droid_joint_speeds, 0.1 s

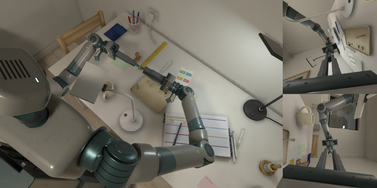R joints 38 39 -60 84 -22 56 165, 569 -47 207, -2 99 12, 5 -12 99, 22. L joints 20 14 -8 96 -84 83 -165, 569 35 217, 3 -99 -12, 17 12 -98, 12. Torso joints 752. Base. Camera 61 -329 1120, 37 22 -90, 53 -85 1

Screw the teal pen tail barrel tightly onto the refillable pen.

[0.00, 0.00, 0.00, 0.00, 0.00, 0.00, 0.00, 0.78, 0.05, 0.00, -0.03, -0.04, 0.01, 0.03, -0.06, 1.00, 0.001, 0.000, 0.000, 0.00]
